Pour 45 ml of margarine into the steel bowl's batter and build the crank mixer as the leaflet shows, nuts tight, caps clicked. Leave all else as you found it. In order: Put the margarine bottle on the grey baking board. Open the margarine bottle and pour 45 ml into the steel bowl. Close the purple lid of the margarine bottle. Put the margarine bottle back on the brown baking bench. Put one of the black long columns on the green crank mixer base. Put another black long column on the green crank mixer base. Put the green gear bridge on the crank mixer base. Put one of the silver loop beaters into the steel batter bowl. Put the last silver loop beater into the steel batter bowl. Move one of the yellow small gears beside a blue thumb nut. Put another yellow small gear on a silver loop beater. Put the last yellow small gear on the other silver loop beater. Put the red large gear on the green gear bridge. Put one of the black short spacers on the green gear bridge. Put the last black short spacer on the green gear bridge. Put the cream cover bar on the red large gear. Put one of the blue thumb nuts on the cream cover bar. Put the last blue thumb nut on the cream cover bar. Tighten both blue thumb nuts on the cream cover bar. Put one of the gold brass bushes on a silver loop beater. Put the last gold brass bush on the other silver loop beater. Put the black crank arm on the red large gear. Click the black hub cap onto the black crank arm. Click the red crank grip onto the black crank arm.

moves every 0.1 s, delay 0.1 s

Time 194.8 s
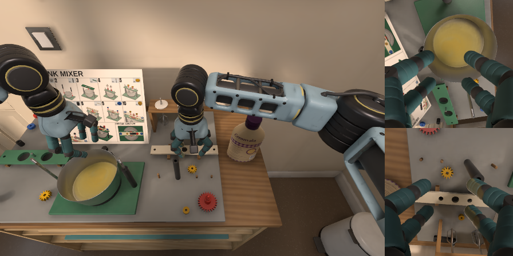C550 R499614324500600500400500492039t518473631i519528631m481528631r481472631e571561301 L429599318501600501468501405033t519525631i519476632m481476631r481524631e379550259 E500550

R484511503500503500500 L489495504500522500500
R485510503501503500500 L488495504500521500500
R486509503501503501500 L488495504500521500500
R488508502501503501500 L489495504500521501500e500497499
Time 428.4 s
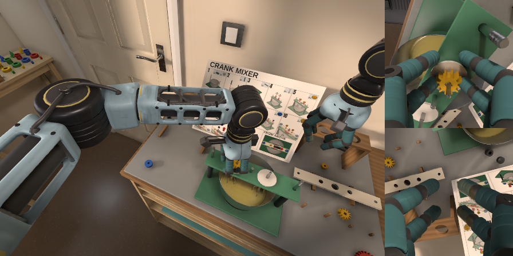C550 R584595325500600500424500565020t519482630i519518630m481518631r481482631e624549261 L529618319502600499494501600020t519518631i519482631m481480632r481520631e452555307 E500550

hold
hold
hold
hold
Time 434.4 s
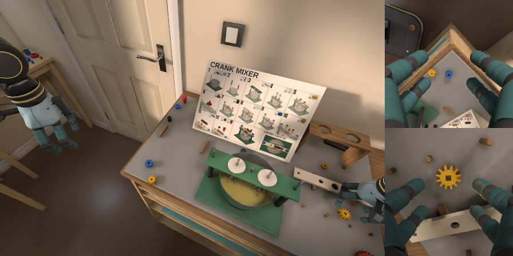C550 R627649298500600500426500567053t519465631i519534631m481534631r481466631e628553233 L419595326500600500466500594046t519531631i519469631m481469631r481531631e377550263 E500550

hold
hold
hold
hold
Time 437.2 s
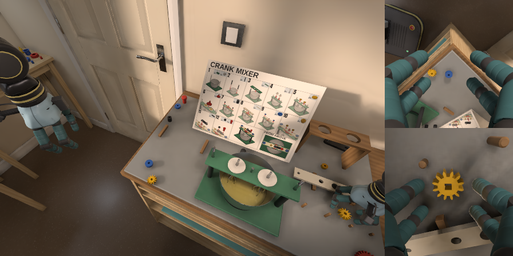C550 R628656298500600500426500567053t518465631i519534631m481534631r481466631e629555237 L419595326500600500466500594046t519531631i519469631m481469631r481531631e377550263 E500550

hold
hold
Rt501500499
hold
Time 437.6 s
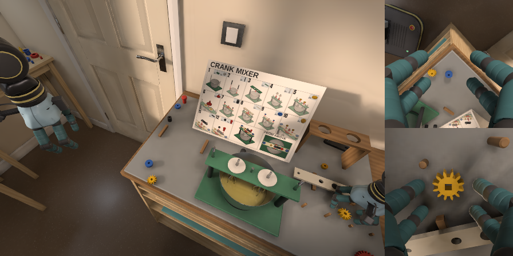C550 R628656298500600500426500567053t518465631i519535630m481534631r481466631e629555237 L419595326500600500466500594046t519531631i519469631m481469631r481531631e377550263 E500550

Ri500500501
hold
Rt500500501
hold
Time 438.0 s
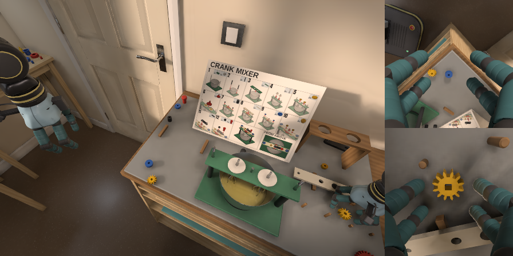C550 R628656298500600500426500567053t519466630i519535631m481534631r481465631e629555237 L419595326500600500466500594046t519531631i519469631m481469631r481531631e377550263 E500550

Ri500499500
hold
hold
hold
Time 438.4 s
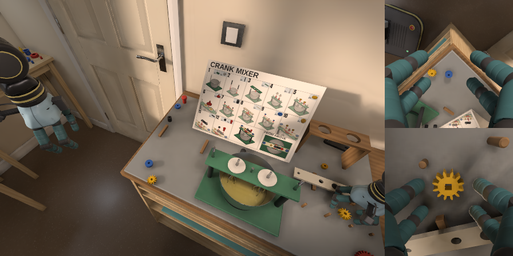C550 R628656298500600500426500567053t519465631i519535631m481534631r481465631e629555237 L419595326500600500466500594046t519531631i519469631m481469631r481531631e377550263 E500550

hold
hold
Rt499500500
hold
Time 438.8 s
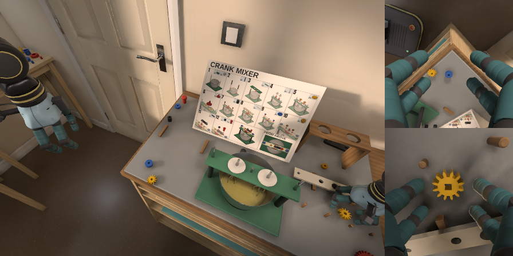C550 R628656298500600500426500567053t519465631i519535631m481534631r481465631e629555237 L419595326500600500466500594046t519531631i519469631m481469631r481531631e377550263 E500550

hold
hold
hold
hold
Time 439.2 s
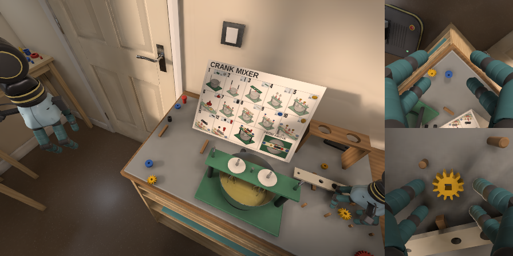C550 R628656298500600500426500567053t518465631i519535631m481534631r481465631e629555237 L419595326500600500466500594046t519531631i519469631m481469631r481531631e377550263 E500550

hold
Rt500500499
Rt501500499
Ri500499500
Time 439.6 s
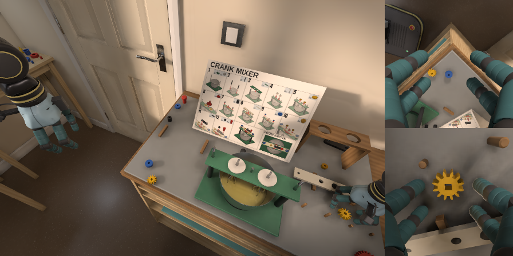C550 R628656298500600500426500567053t518466631i519535631m481534631r481465631e629555237 L419595326500600500466500594046t519531631i519469631m481469631r481531631e377550263 E500550

hold
Rt500500501
hold
hold
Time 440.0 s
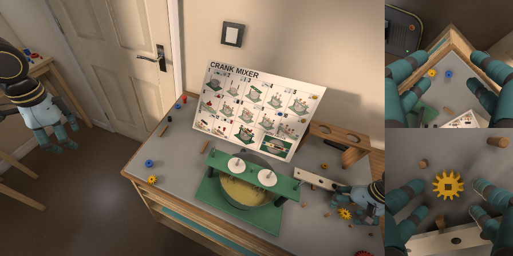C550 R628656298500600500426500567053t519465631i519535631m481534631r481465631e629555237 L419595326500600500466500594046t519531631i519469631m481469631r481531631e377550263 E500550

Rt500502500i500497500m500498500r500502500
Rt500512500i500488500m500488500r500512500
hold
Rt500512500i500488500m500488500r500512500
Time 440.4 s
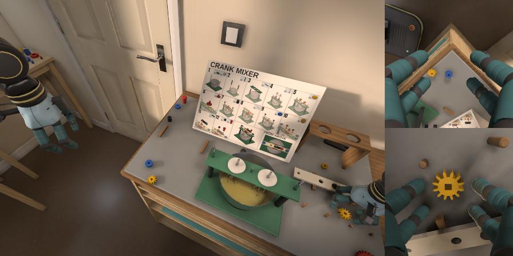C550 R628656298500600500426500567042t519471631i519530631m481529631r481471631e629555237 L419595326500600500466500594046t519531631i519469631m481469631r481531631e377550263 E500550

Rt500505499i500493499m500493499r500507499
Rt500511497i500483495m500484495r500517495
Rt500516494i500474490m500477490r500524490
R498490499500499500500t500517493i500474489m500478490r500522490
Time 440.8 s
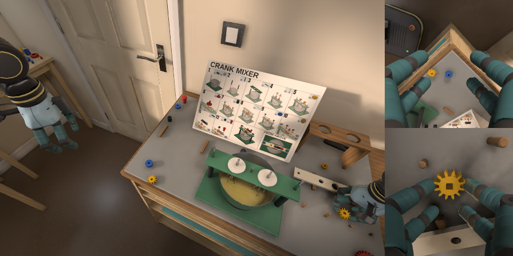C550 R628656298500600500426500567027t519479631i519522631m481514629r481485629e629555237 L419595326500600500466500594046t519531631i519469631m481469631r481531631e377550263 E500550

R496475500500498500500t500518493i500473489m500485493r500514493
R488460501500494500500t500517494m500491496r500509496e498496479
R480450503500490500500e498498479 Le501496501
R474445504500486500500m500491496
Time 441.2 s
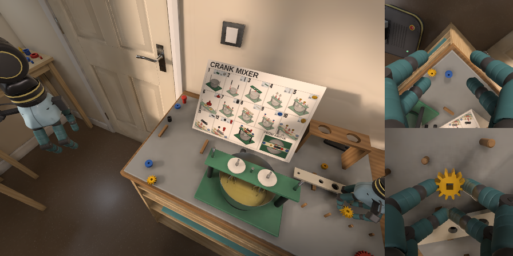C550 R625647298500600500423500564025t519481630i519522631m481506625r481494626e628553231 L419595326500600500466500594046t519531631i519469631m481469631r481531631e377550262 E500550

R471443505500485500500
R471443505500484500500
R471443505500484500500
R470444504499483500500
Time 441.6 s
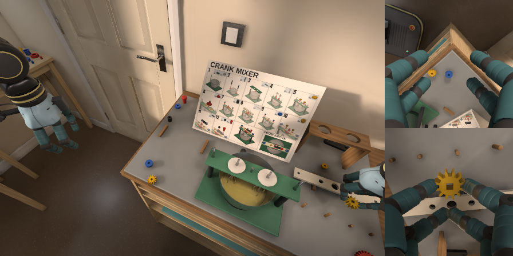C550 R614624301500600501412500547025t519481630i519522631m481506626r481494626e628552227 L419595326500600500466500594046t519531631i519469631m481469631r481531631e377549263 E500550

R468445504499482500500
R467452505499480501500
R468461505500479501500
R469473505500478501500
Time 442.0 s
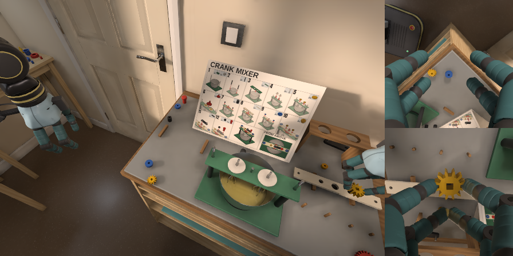C550 R604608302500600500404500528025t519481630i519522631m481506626r481494626e628552230 L419595326500600500466500594046t519531631i519469631m481469631r481531631e377549263 E500550

R470484505500477500500
R472492504499477500500
R473497504499477500500
R474499504500478501500
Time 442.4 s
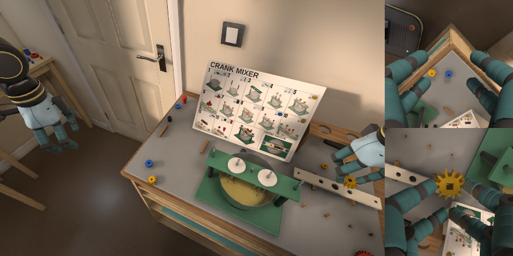C550 R593603305501600500400501497025t519481630i519522631m481506626r481494626e629552237 L419595326500600500466500594046t519531631i519469631m481469631r481531631e377549263 E500550

R474500504500478501500
R474500503500478501500
R474500503500478500500
R474499504501478500500
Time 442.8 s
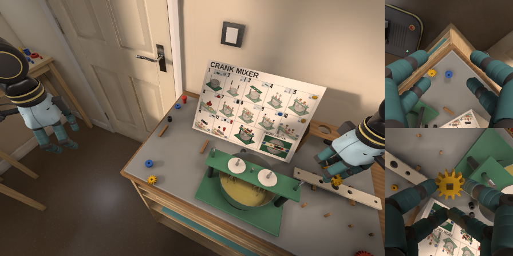C550 R583603306500600500405500470025t519481630i519522631m481506626r481494626e628552245 L419595326500600500466500594046t519531631i519469631m481469631r481531631e377549262 E500550

R474499504501478500500
R473500504500478500500
R472500504500478500500e494497527 Le501500501
R469501505500477501500e492497529
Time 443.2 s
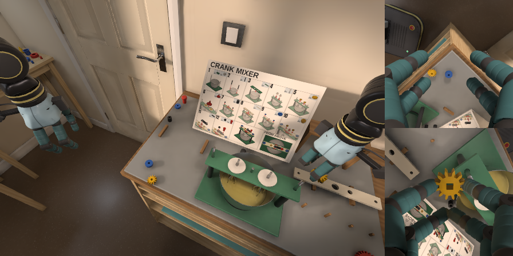C550 R573603308501600500417500445025t519481630i519522631m481506626r481494626e627552254 L419595326500600500466500594046t519531631i519469631m481469631r481531631e377549262 E500550

R467501505500477501500e490497532
R464501505500478501500e487497535
R462501506500478500500
R461501506500478500500
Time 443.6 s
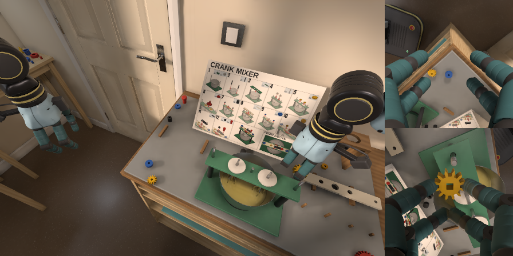C550 R561604311500600500436500424025t519481630i519522631m481506626r481494626e623551266 L419596326500600500466500594046t519531631i519469631m481469631r481531631e377550262 E500550

R460502506500478501500
R465502505501481501500
R471501504501485501500
R482501502501490500500
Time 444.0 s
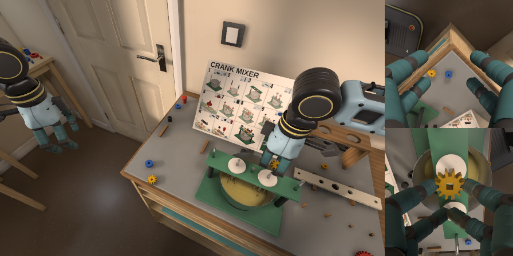C550 R548604313500600500456500410025t519481630i519522631m481506626r481494626e616550278 L419596326500600500466500594046t519531631i519469631m481469631r481531631e377550262 E500550

R491500500
hold
R501500499500500501500
L501499499
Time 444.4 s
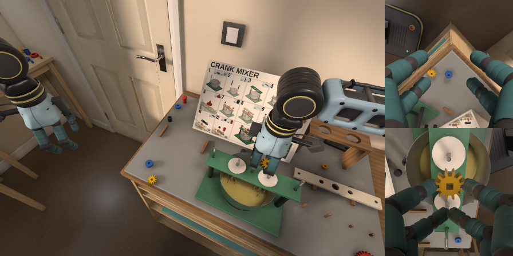C550 R546604313500600500460500408025t519481630i519522631m481506626r481494626e615550280 L419595326500600500466500594046t519531631i519469631m481469631r481531631e377550262 E500550

hold
hold
R500499499
hold
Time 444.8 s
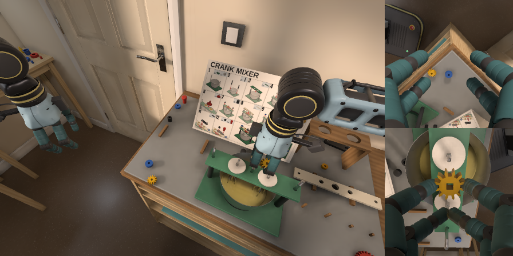C550 R546605314500600500460500408025t519481630i519522631m481506626r481494626e615551280 L419595326500600500466500594046t519531631i519469631m481469631r481531631e377550262 E500550

R501499499
hold
Rt500516495i500473488
hold
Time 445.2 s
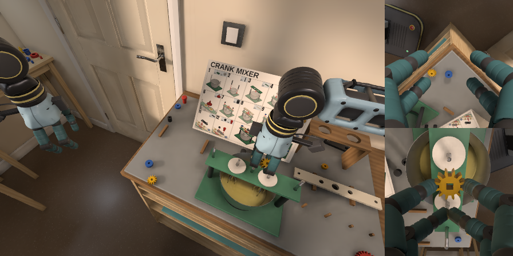C550 R546604314500600500460500408025t519481630i519522631m481506626r481494626e615550280 L419595326500600500466500594046t519531631i519469631m481469631r481531631e377550262 E500550

hold
hold
hold
hold
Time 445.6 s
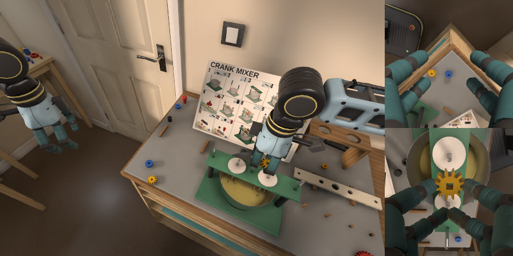C550 R546604314500600500460500408025t519481631i519521631m481506626r481494626e615550280 L419595326500600500466500594046t519531631i519469631m481469631r481531631e377550262 E500550

Rt500515494i500474489m500492496r500508496
hold
hold
hold
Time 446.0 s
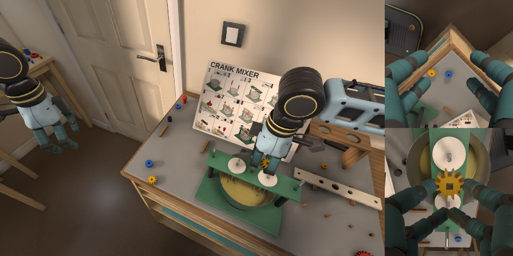C550 R546604314500600500460500408025t519481630i519522631m481506626r481494626e615550280 L419595326500600500466500594046t519531631i519469631m481469631r481531631e377550262 E500550

Rt500516495i500473489m500491496r500509496
hold
hold
hold
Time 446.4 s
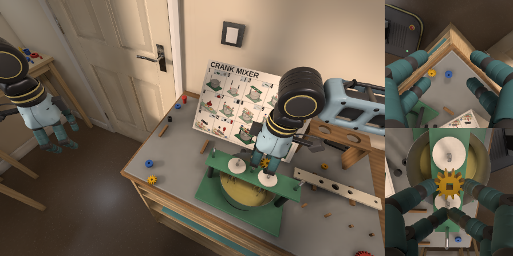C550 R546604314500600500460500408025t519480631i519521631m481506626r481494626e615550280 L419595326500600500466500594046t519531631i519469631m481469631r481531631e377550262 E500550

Rt500514495i500476490m500493497r500507497
Rt500513496i500479492m500496498r500505498
Rt500511497i500481493m500498499r500503499
Ri500482493m500499499r500502499
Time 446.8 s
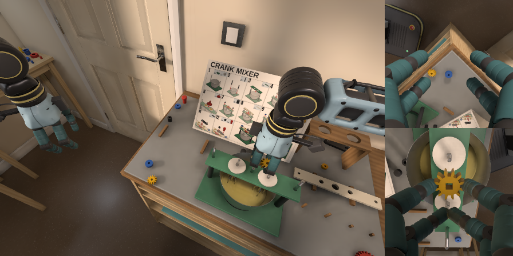C550 R546604314500600500460500408025t519480631i519521631m481506626r481494627e615550280 L419595326500600500466500594046t519531631i519469631m481469631r481531631e377550262 E500550

Rt500510497i500483494m500499500r500501499
Rt500509497i500484495m500501500r500499500
Ri500485495
Rt500510497i500484495m500499500r500501500
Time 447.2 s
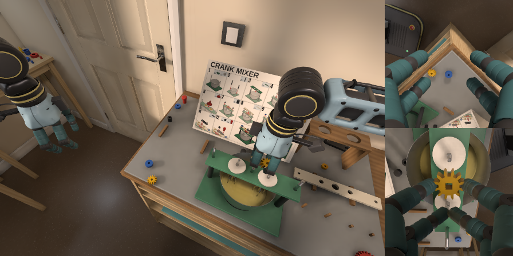C550 R546604314500600500460500408026t519479631i519521631m481508627r481492627e615550280 L419595326500600500466500594046t519531631i519469631m481469631r481531631e377550262 E500550

Rt500512496i500482493m500496498r500503498
Rt500513496i500480493m500495498r500505498
hold
hold
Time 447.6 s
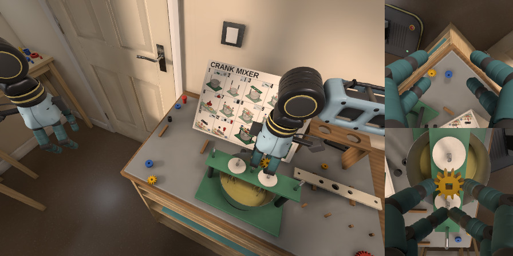C550 R546604314500600500460500408025t519480631i519521631m481506626r481493626e615550280 L419595326500600500466500594046t519531631i519469631m481469631r481531631e377550262 E500550

Rt500512496
hold
Rt500511496i500482493m500498499r500502499
hold
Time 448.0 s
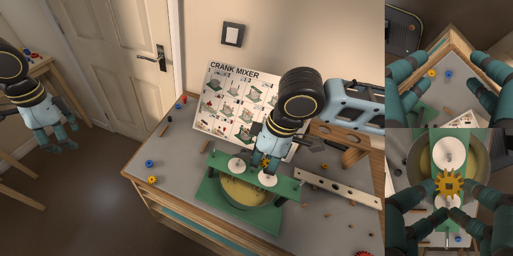C550 R546604314500600500460500408025t519480631i519521631m481506626r481494627e615550280 L419595326500600500466500594046t519531631i519469631m481469631r481531631e377550262 E500550

hold
Rt500513496i500479492m500495498r500505498
Rt500516495i500475490m500492496r500508496
Rt500516494i500475489m500491495r500509495
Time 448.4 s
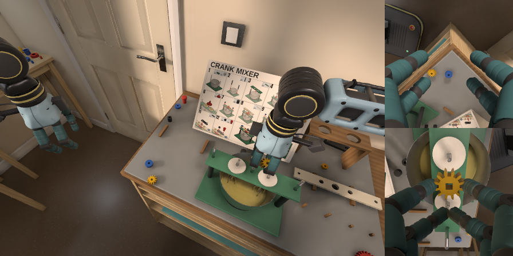C550 R546604314500600500460500408025t519480631i519521631m481506626r481494626e615550280 L419595326500600500466500594046t519531631i519469631m481469631r481531631e377550262 E500550

Ri500475490m500492496r500508496
Rt500514495i500477491m500494497r500506497
hold
hold
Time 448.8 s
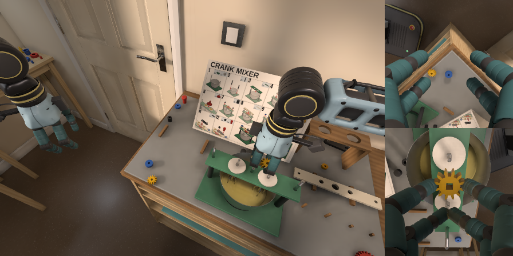C550 R546604314500600500460500408025t519480631i519521631m481506626r481494626e615550280 L419595326500600500466500594046t519531631i519469631m481469631r481531631e377550262 E500550

hold
hold
hold
R501500498
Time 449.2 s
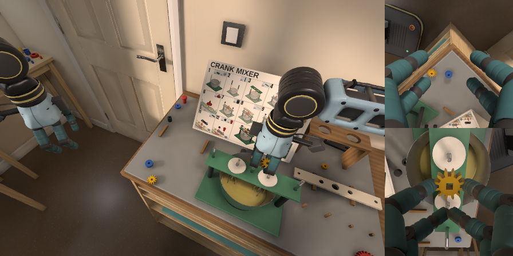C550 R546604314500600500460500408025t519480631i519521631m481506626r481494626e615550280 L419595326500600500466500594046t519531631i519469631m481469631r481531631e377550262 E500550

R503501498
R504502497500499500500
R505503497
R505503496500498500500
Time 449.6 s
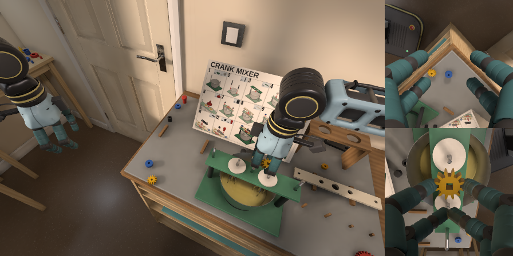C550 R547605313500600500460500408025t519480631i519521631m481506626r481494626e616551279 L419595326500600500466500594046t519531631i519469631m481469631r481531631e377550262 E500550

R505503496
R505503496
R505504496500499500500
R506504497500498500500
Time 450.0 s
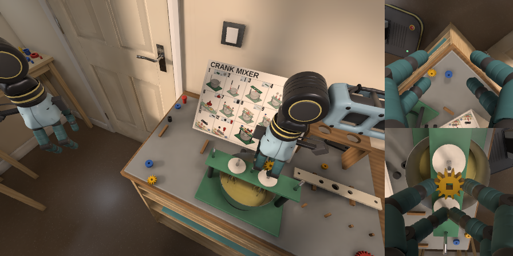C550 R548606312500600500462500408025t519480631i519521631m481506626r481494626e617551277 L419595326500600500466500594046t519531631i519469631m481469631r481531631e377550262 E500550

R506503497
R505503497
R504504497500499500500
R503505497
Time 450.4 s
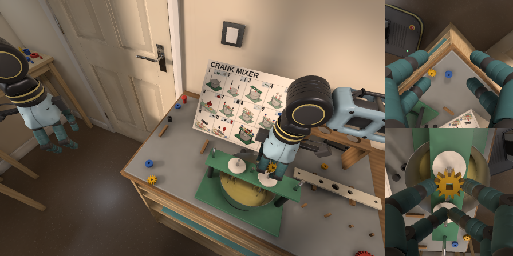C550 R550608311500600500463500407025t519480631i519521631m481506626r481494626e618552276 L419595326500600500466500594046t519531631i519469631m481469631r481531631e377550262 E500550

R502506498
R501506498
R501506499
R500506499
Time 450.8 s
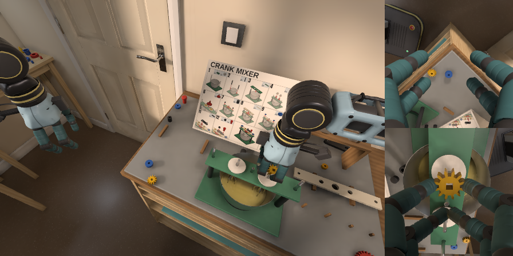C550 R551610311500600500464500407025t519480631i519521631m481506626r481494626e618553275 L419595326500600500466500594046t519531631i519469631m481469631r481531631e377550262 E500550

R500506499
R500506499
R501506499
R501506499
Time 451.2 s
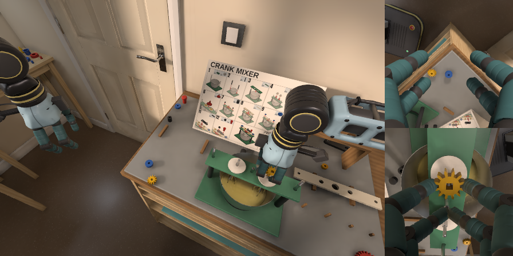C550 R551612311500600500464500407025t519480631i519521631m481506626r481494626e618554275 L419595326500600500466500594046t519531631i519469631m481469631r481531631e377550262 E500550

R501507499
R500506499
R500506499
R500506499
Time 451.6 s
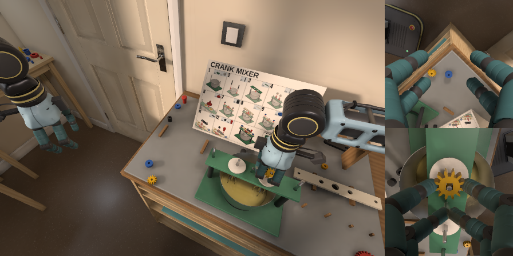C550 R551615311500600500464500407025t519480631i519521631m481506626r481494626e618554275 L419595326500600500466500594046t519531631i519469631m481469631r481531631e377550262 E500550

R500506499
R500506498
R501506498
R501507498
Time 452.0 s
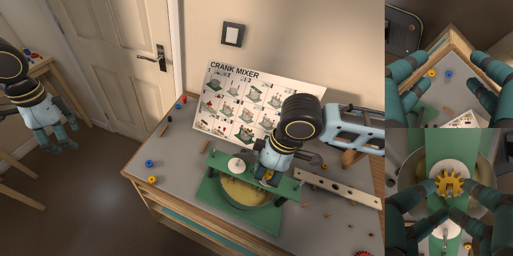C550 R551617311500600500464500407025t519480631i519521631m481506626r481494626e618555275 L419595326500600500466500594046t519531631i519469631m481469631r481531631e377550262 E500550

hold
hold
Ri501476490m500493497r500507497
hold
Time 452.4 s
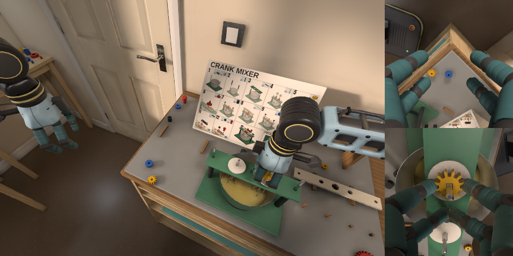C550 R551618311500600500464500407025t519480631i519521631m481506626r481494626e618556275 L419595326500600500466500594046t519531631i519469631m481469631r481531631e377550262 E500550

hold
hold
hold
Ri501477491m500495497
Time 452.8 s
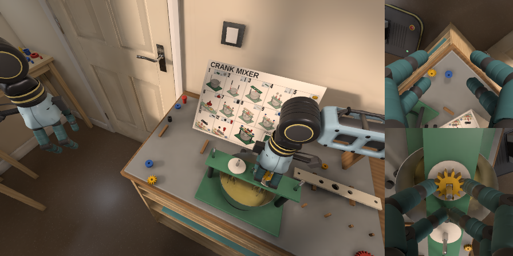C550 R551618311500600500464500407025t519480631i519521631m481506626r481493627e618556275 L419595326500600500466500594046t519531631i519469631m481469631r481531631e377550262 E500550

hold
Rt500513496i500478492m500495498r500506497
hold
hold
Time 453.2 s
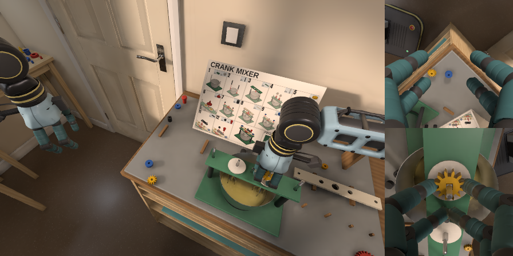C550 R551618311500600500464500407025t518480631i519521631m481506626r481493627e618556275 L419595326500600500466500594046t519531631i519469631m481469631r481531631e377550262 E500550

hold
Rt500512496i500479492m500496498
Ri500480492m500497498r500505497
Rt500511497i500480493r500504498
